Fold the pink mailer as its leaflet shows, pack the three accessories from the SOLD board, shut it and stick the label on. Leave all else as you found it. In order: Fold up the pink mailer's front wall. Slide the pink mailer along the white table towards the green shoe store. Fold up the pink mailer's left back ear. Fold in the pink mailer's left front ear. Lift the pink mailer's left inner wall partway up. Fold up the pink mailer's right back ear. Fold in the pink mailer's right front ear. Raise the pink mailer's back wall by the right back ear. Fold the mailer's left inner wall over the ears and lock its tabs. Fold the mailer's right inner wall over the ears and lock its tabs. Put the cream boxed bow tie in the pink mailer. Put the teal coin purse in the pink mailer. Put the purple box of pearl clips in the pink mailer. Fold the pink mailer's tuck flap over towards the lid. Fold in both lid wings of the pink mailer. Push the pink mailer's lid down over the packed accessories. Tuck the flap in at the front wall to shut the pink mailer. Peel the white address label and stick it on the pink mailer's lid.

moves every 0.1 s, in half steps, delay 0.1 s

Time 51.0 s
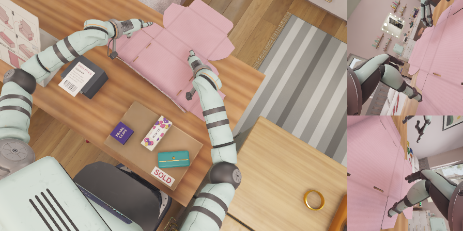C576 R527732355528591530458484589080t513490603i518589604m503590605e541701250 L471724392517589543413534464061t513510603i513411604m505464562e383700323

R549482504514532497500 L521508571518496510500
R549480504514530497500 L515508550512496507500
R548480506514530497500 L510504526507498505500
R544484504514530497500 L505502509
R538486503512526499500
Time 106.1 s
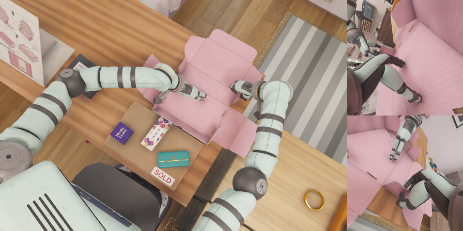C576 R562734328507600503423503563005t515525591i515549592m505536563e553685247 L519743330510596525404502529081t512512602i518411604m503410605e420699322

Rt500504499i501494499 Lt505490502
Ri501495499
Rt500504500
Rt500499500i500499500
Rt500501499i500498499m500500499
Rt501505497i501495497m500500497
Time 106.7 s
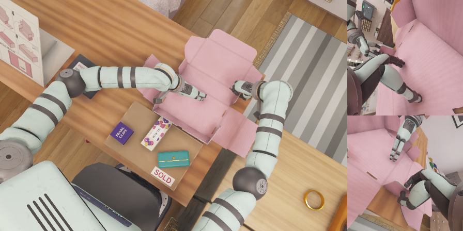C576 R562734328507600503423503563000t515528591i516543592m505536563e553685247 L518743330510596525404502529081t512511602i518411604m503410605e420699322

Rt501509495i501492494
Rm500500497
Rt501511495i501491494m500500497
hold
Rm500500497
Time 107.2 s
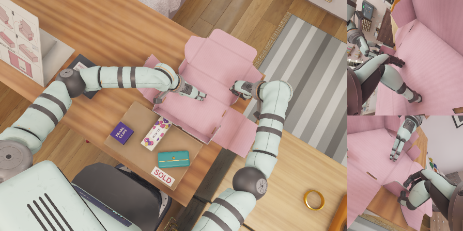C576 R562734328507600503422503563000t515529590i517541590m505537560e553686247 L518743330510596525404502529081t512511602i518411604m503410605e420699322

hold
hold
Rm500500498
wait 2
R497494492508500492500m500500498
R492488483515500487500
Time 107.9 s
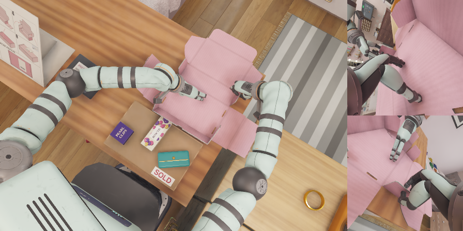C576 R562733327509599506423504563000t514529590i516542591m505537555e556687244 L518743330510596524404502529081t512511602i518411604m503410605e421699322

R487486475517500486500
R486486472517498486500t502510495m500501498
R484490471517498486500 Lt505490503
R483492473519500486500
R482496472520498485500
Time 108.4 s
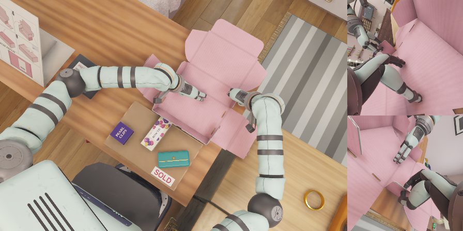C576 R559731322522595521423504563000t514530591i516542592m505538553e564691230 L519743330510596524405503530081t512512602i519411604m503410605e420699322

R482500472518498484500
R483502473516498488500
R484504476514500489500 Li502514503
R489504484510500491500 Lt505490502
R493502490 Li501514503
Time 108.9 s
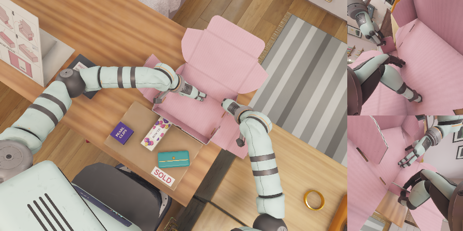C576 R555731315534587537423504563000t514529591i516542592m505538552e569696215 L519743330510596524405503530081t512511602i519412604m503410605e420699322

Lt505491502
R498500499500500500500 Li501515503
Lt505492501
Lt505493501
hold
Lt505494501
Li501515503
Lt505494501
Lt505494501
hold
Li501515503
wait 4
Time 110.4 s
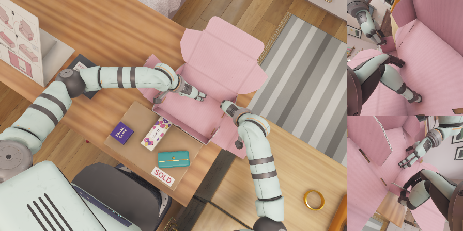C576 R555731315534586538423503563000t514529591i516542592m505538552e569696214 L518743330510596524405502530081t512511602i518411604m503410605e420699322

Li500515503
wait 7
Lt505493501
R495502498497504501500t503514492i503487491 L497530507
R484506491498516504500t504517489i504485488 L497526507
R477508488499528508500 L495522507
R473512492499532513500t503518488i504484487 L496522505
R472514499501534513500
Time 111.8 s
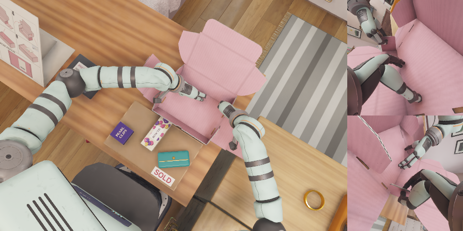C576 R551732313535588532432500574000t514530591i516542591m505538552e568698213 L518743330510597524405502530081t512511602i518411604m503410605e420699322

R472516503501534512500 Lt505493502
R476516509502532510500
R480514511502532510500
R484512511503526508500
R490508509502516505500
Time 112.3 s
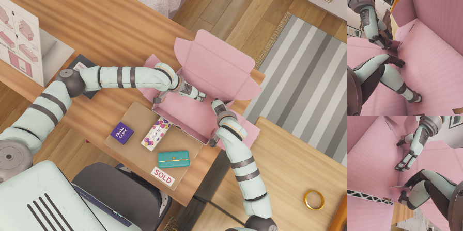C576 R546735315535591524458493590000t513531590i516542591m505538552e564705216 L518743330510596524405502531081t512511602i518412604m503410605e420699322

R493506506499508502500
R495506502499504502500
hold
hold
R497504503
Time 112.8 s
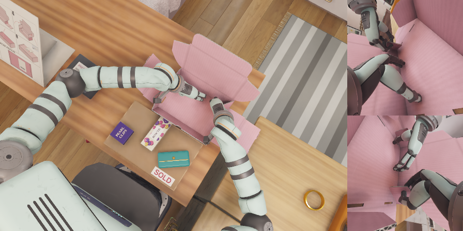C576 R545735315535591522463491593000t513531590i516542591m505538552e563706217 L518743330510596524405502531081t512511602i518412604m503410605e420699322

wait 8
Lt505493501
hold
Rt506517489
Lt505494501
hold
hold
hold
Li500514503
hold
hold
hold
hold
hold
Lt505493502
hold
hold
hold
hold
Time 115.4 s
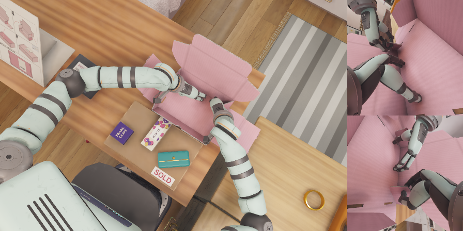C576 R545735315535591522463491593000t513531590i516542591m505538552e563706217 L518743330510596524405503531081t512511602i518412604m503410605e420699322

Li500514503
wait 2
R496506498 L488492508
R496508498 L481462509t503490503m500503500
R496508498 L473432506495500498500t499496502i500502500m500505500
L464414502489498495500t497499501i500494499m500505500
L454408500482496492500m500504500
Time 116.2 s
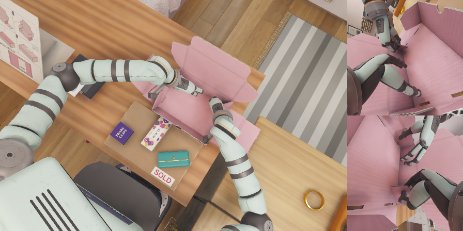C576 R544736315535591522463491593000t514531590i516542591m505538552e563707216 L513730331511597520405505529073t514503605i518421606m504415605e414693327

L445406500474496491500
L439406500470496489500
L435414504473494488500m500501500
L420446513477492483500
L404482524484490478500
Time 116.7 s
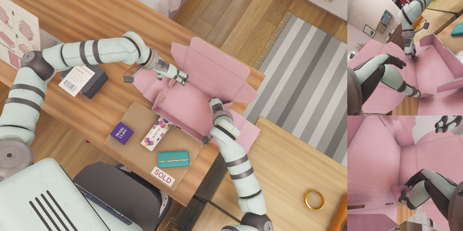C576 R544736315535591522463491593000t514531590i516542591m505538552e563707216 L496709332523597499405523521073t513504605i518418606m504417605e393686330

L398510529490486474500
L400528533492486473500
L412548531494486473500
L433560523497486472500
L474556504499486473500
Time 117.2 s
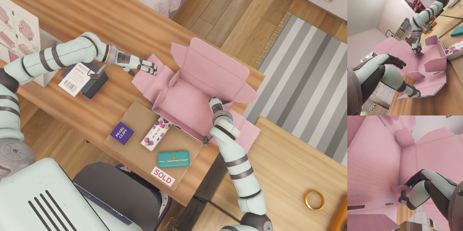C576 R544736315535591522463491593000t514531590i516542591m505538552e563707216 L473716340545589496411545508073t513504605i518418606m504417605e369695320

L515538485499488478500
L540502474499492487500
L547470468500496496500
L546454470500498500500
L545452472500496500500t500501499i500501499m500502500
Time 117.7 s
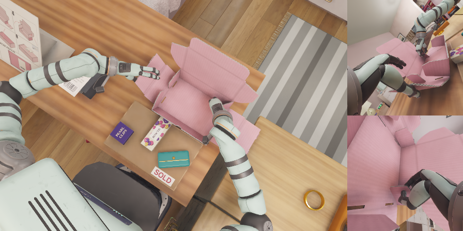C576 R544736315535591522463491593000t514531590i516542591m505538552e563707216 L481717335557582500418557500074t512504605i518418606m504417605e368704315

L546456470500494500500t500497500i500501500
R499504497 L546462470500492500500t501489501i500505501m500504500
L546474470500488500500t501481502i500510502m500506500
L546484470500484500500t501500500i500500499m500500501
L545490472501482498500t500505499m500498500
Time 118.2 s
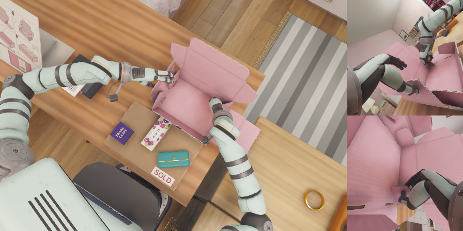C576 R544736315535591522463492593000t514531590i516542591m505538552e563707216 L494709327557582506418557492058t513494606i518425607m504422605e380707318

L546494474500482500500t500510498
L540504478498476504500t501507499
L533514484497470507500i500499500
L525520489496470509500
L518520493499472508500t502501500
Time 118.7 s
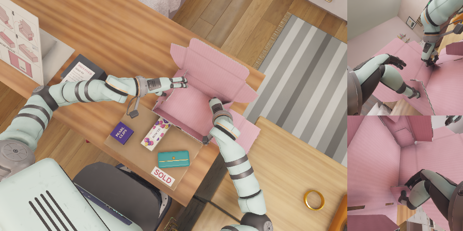C576 R544736315535591522463492593000t514531590i516542591m505538552e563707216 L503710322551584516420554474073t511505604i518419605m504419605e394716314

L511516494499480506500
L506510496498488504500t503499500
hold
Lt504498500
hold
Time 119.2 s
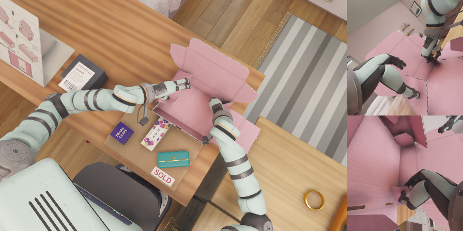C576 R544736315535591522463491593000t514531590i516542591m505538552e563707216 L505713322545586521422550463073t511505604i518419605m504419605e402722310

L501502498t505498501
Lt505497501
hold
hold
Lt505496501
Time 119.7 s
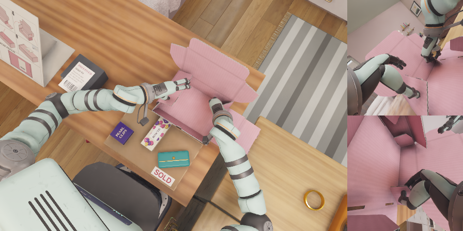C576 R544736315535591522463491593000t514531590i516542591m505538552e563707216 L506713322545587521422550463072t512504604i518419605m504419605e402722310

hold
Lt505496501
Rt507518490 Lt505496501
hold
hold
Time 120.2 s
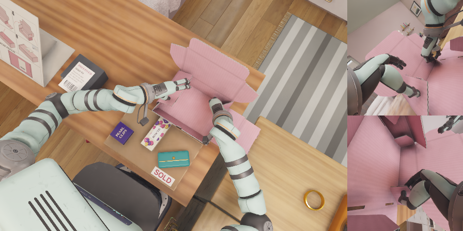C576 R544736315535591522463491593000t514531590i516542591m505538552e563707216 L506713322545587521422550463070t513502605i518419605m504419605e402722310

Le496494505
Le485468530
Le477440553
Le478426556
Le482420551
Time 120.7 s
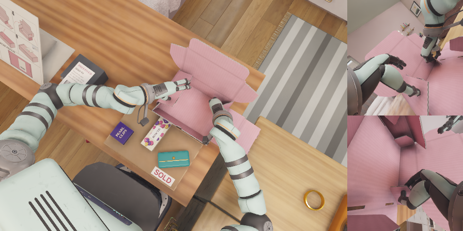C576 R544736315535591522463492593000t514531590i516542591m505538552e563707216 L506714322545587521422550463069t514501605i518419605m504419605e400715316

Lt502498500e489434539
hold
Lt501499500
hold
Lt501499500
hold
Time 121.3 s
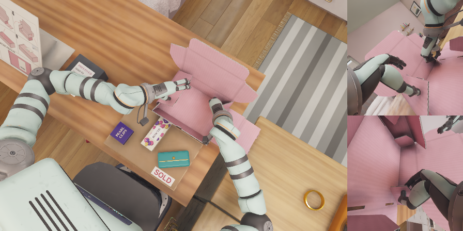C576 R544736315535591522463492593000t514531590i516542591m505538552e563707216 L506714322545587521421550463069t514501605i518419605m504419605e397702324

R499506497 L491506505498496505500t500499500
R498510495 L482516512492488514500t499500500
R496510494 L478522516489484519500t499502500
L476522516489486521500
L477518503490484518500t500505500i500498500m500498500
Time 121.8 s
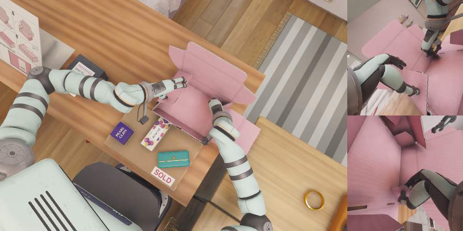C576 R544737315535591522463491593000t514531590i516542591m505538552e563707216 L502717324536591519420541455067t513499605i518419605m504419605e397701325

L477514488492480514500i500499500m500499500
L477510473493478512500t502507499i500497500m500497500e519506497
L480508467493478510500i500499500m500499500
L482508466496480505500t502507498i500498500m500496500
L481508468500480500500t500501500i501500501m500499500
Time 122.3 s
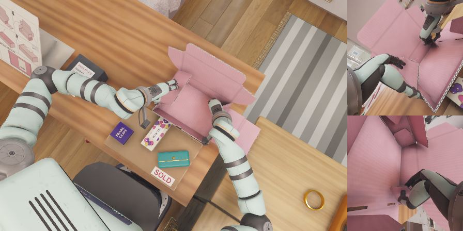C576 R544737315535591522463492593000t515530591i516542591m505538552e563707216 L495721321520597517426526439078t513506604i517414604m504417605e400701324

L484510471506482496500t500503499i501497499m500494500
L487512475510484491500t499498501i501502501m500499500
L490514478515486487500t499502500i501502500m500496500
L494516484521490483500t499498501i501502501m500501500
L498512490521496483500t500497501i501502501
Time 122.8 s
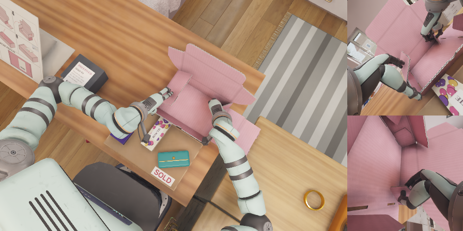C576 R544737315535591522463492593000t515530591i516542591m505538552e563707216 L491724314525593529440538429081t513509604i517411604m503412605e402712318

L502508496516500488500t500490502i501506502m500503500
L504504502510502491500t500482503i500511504m500506501
L506502507507504494500t501472502i500519504m500509501
L505500509506506496500t501469499i500522504m500510500e494478513
L505500509503506497500i500518502
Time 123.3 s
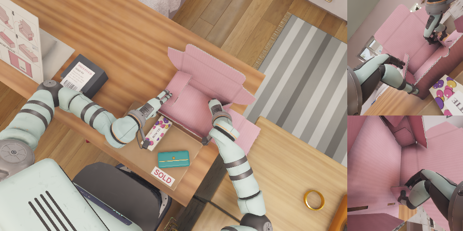C576 R544737314535591522463491593000t515530591i516542591m505538552e562707216 L492726315534586539444552435056t512489607i517421607m504420606e399711319

L505500509503504497500t501485496i500512500m500506499
L505500509506504496500t502481491i500521494m500519497
L507502510503506497500t501487494i500515495m500515498
L506506507497508501500t501500498i501505496m500507499
L507510505492510509500t500521502i501487499m500490501
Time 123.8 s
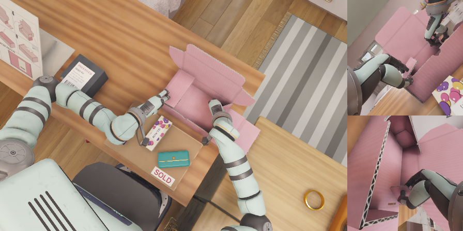C576 R544737315535591522463492593000t515530591i516542592m505538552e562707215 L493726317538583541443556439017t513470602i517442606m504438604e398708320

L507514503485512515500t500526503i501484501m500487502
L504510502485510513500t500522501i501484500
Lt500503500i501497500m500502500
L496502500495508507500t500502500i500498500m500501501
L491500500490518513500t500501500m500500501e484452521
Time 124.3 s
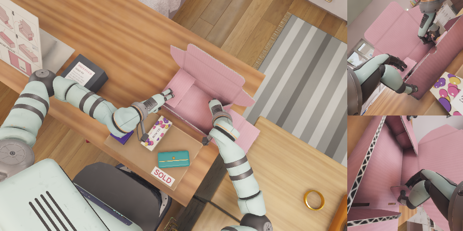C576 R544737314535591522463492593000t515530591i516542592m505538552e562707215 L494729317533590530433545440053t513492604i518427605m503427605e396702324

L488500503488528512500t500509500i500494500m500494500e472440525
L486500507492532508500t500504500i499500500m500499500
L488500508496534505500t500506500i500496500m500494500
L492500509499534502500t500501500i500499500m500498500
L494500513500534500500
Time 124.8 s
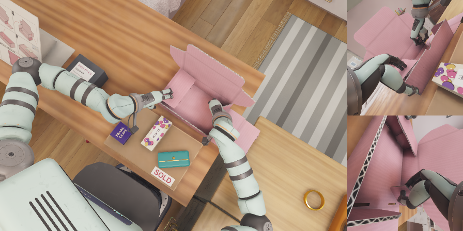C576 R544737315535591522463492593000t515530591i516542592m505538552e563707215 L492729318532593516416536459063t513498605i517423605m503421605e387688328

L494500513500534500500t500499500
L498498510499526497500
L501498507500518496500t500491500i500506500m500504500
L502500505501514494500t501482499i500512500m500507500
L503500503501514494500t501473497i499518499m500510500
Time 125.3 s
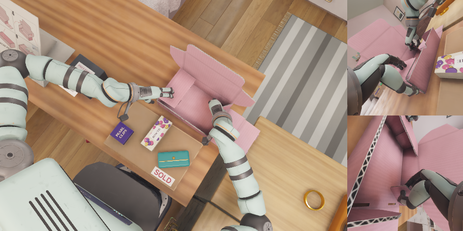C576 R544737315535591522463492593000t515530591i516542592m505538552e563707215 L491729321538592508410539481058t513494605i518425605m503422605e383682329

L502500505501516492500t501477496i499518498m500512499
L504500506501516492500t499503500i500501500m500501500
L507502503501516498500t500501500i501500500m500499500
L511506500501514507500t501497500i501500501m500499501
L508506501500508509500t500493499i500503500
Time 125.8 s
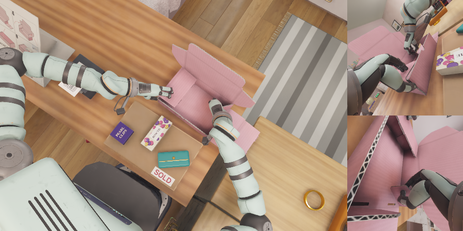C576 R544737315535591522463492593000t515530591i516542592m505538552e563707215 L492729322543590503410543493044t513488604i517434605m503429605e383679329

Lt500494500i500502500
Lt499495500i500500499
Lt499496500i500499500
Lt499497500m500500499
Le501514498
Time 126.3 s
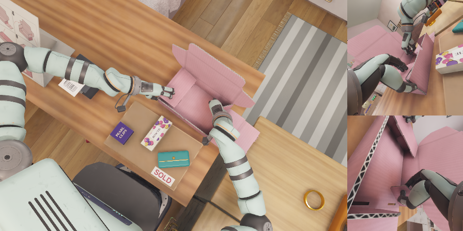C576 R544737314535591522463492593000t515530591i516542592m505538552e563707215 L493729322540592502408540496045t514489604i518434605m504429605e385675331

Lm500499500e494538493
Lm500500501e488558488
Lt499497500e488570482
Le491578476
Le493586471
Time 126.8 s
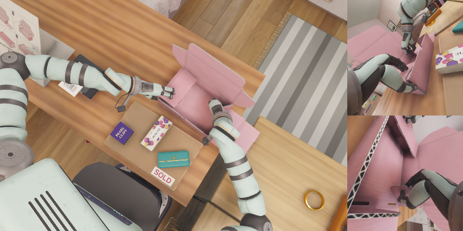C576 R544737315535591522463492593000t515530591i516542592m505538552e563707215 L493729322540592502408540496046t513490604i518434605m504428605e382685328

L503504497e499594462
Le507598455
Rt504518489 L500504500e508574462
L500504500e506536481
Lt499495500e504512495
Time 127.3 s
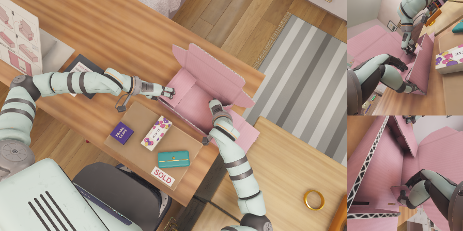C576 R544737314535591522463492593000t515530591i516542592m505538552e563707215 L493730322540592502408540496047t513490604i518434605m504428606e382706319

hold
hold
hold
L497500503499506508500t500497500
L493500506500512515500t500499500m500501500
L497500507500520509500t500501500i500499500m501500500
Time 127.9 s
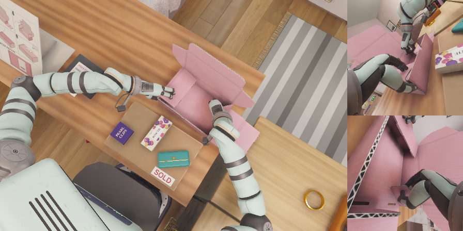C576 R544737314535591522463492593000t515530591i516542592m505538552e563707215 L493729323538593501407538498046t513489605i518434605m504427606e382706320

L500502509500526500500t499498500i500502500m500501500
L504502511499524493500t500493499i500505499m500503499
L505502509500518491500
L503502503501510494500t500493500i500505500
Lt500494500m500502500
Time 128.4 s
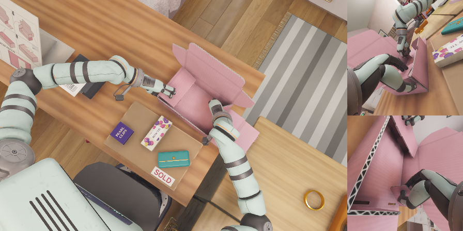C576 R544737315535591522463492593000t515530591i516542592m505538552e563707215 L493730325538592494409538516042t513487604i518435605m504429605e384701323

Li499505500
L503500499t500494499
hold
Lt499495499i500503499
L501500498499498502500t500497500i500502500
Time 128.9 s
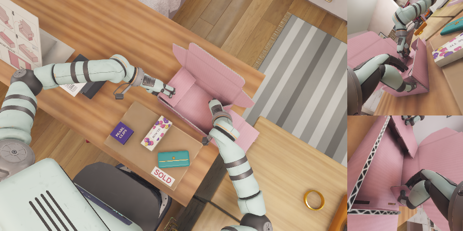C576 R544737314535591522463492593000t515530591i516542592m505538552e563707215 L493730325538592493410539518040t513486604i518436605m504431605e384702322

L503506499501492512500t500499500i500501500
L505512502503486523500t501500500i500499500
L507514503505496528500
L508514501505512528500t500498500i500502500
L507516503505518524500t500492499i500506499m499503500
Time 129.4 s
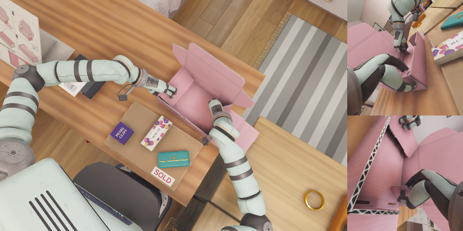C576 R544737314535591522463492593000t515530591i516542592m505538552e563707215 L494732326525597497404525514042t513487604i518436605m504430605e389698325

L505514504505518519500
L502512505504518515500m500503500
L502512505503518512500t500493499i500503500m500502500
L502514505503520512500t500493499i499504500m500502500
L501512507505520513500t500493499i499505500m500502500
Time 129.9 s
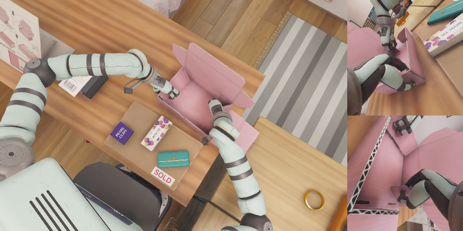C576 R544737314535591522463492593000t515530591i516542592m505538552e563707215 L495737327506600498406507534032t513481604i518440604m503433605e400693328

L499508506503516508500t500493499i499506499m500503500
L498504505500514500500t500492499i500506499m500504500
L496500505498510495500t500491499i500506499m500504500
L495500507497508492500t500491498i500507499m500504500
L493500506494506489500t500490497i500509498m500504499
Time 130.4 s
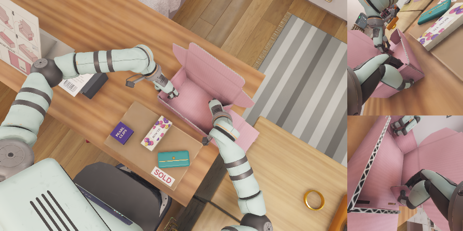C576 R544737314535591522463492593000t515530591i516542592m505538552e563707215 L495738329503600498411503546023t514476603i518443604m503438605e403693328

L494500504490504483500t500489497i500512497m500504499
L491500505488504477500t500488497i499513497m500504499
L491500505489504475500i499514496m500504499
L491500505487502475500t499487496i499516495m500505499
L491500505488502477500t500486496i500517495m500506499
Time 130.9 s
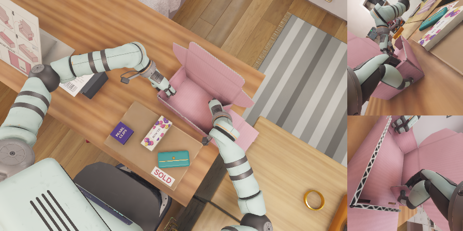C576 R544737314535591522463492593000t515530591i516542592m505538552e563707215 L494739330519597489416522549019t514473603i517443605m503440604e398700325

L495500502493502486500i500518494
L498498499t500486495i499519493m500506498
Lt500485495i499519493m500507498
Lt500484494
Lt500482493i499518493
